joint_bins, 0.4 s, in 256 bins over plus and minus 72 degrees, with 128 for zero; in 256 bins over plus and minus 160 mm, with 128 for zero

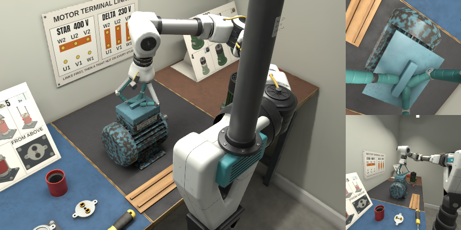R joints 95 44 -82 112 -90 95 -115, 462 -108 197, 11 2 -99, 99 5 11, 9, tips 0 -14 163, 5 8 163, -5 8 164. Torso joints 333. Base. Camera -265 443 947, 54 -54 -65, -67 -74 5

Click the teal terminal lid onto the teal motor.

129 128 129 128 129 129 128 0 128 128 128 129 129 129 128 128 128 128 128 128 128
